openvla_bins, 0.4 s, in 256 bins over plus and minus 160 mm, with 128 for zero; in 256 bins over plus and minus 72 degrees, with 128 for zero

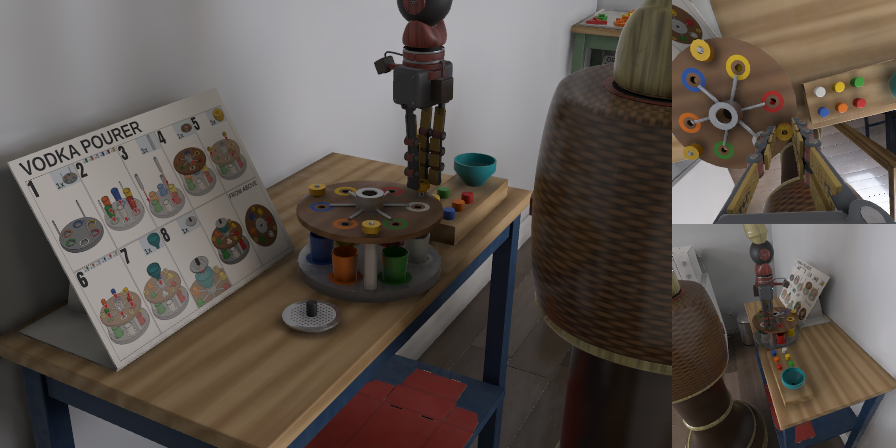R 137 -81 1357, 2 91 41, 68 -31 66, 26. Camera 1448, -1 -91 -41

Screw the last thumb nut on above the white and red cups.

128 130 129 128 128 128 42
